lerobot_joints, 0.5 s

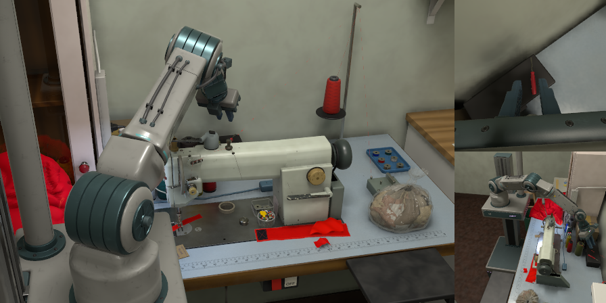R joints -57 65 20 61 -47 27 40, 388 723 161, 30 49 -82, 85 -53 0, 23. Torso joints 581. Camera 85 -789 913, 17 85 -49, 98 -20 0
{"j1.pos": -57.3, "j2.pos": 64.7, "j3.pos": 20.3, "j4.pos": 60.9, "j5.pos": -47.4, "j6.pos": 26.8, "j7.pos": 40.3, "grip.pos": 21, "t1.pos": 580.5}

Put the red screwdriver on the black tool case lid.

{"done": true}
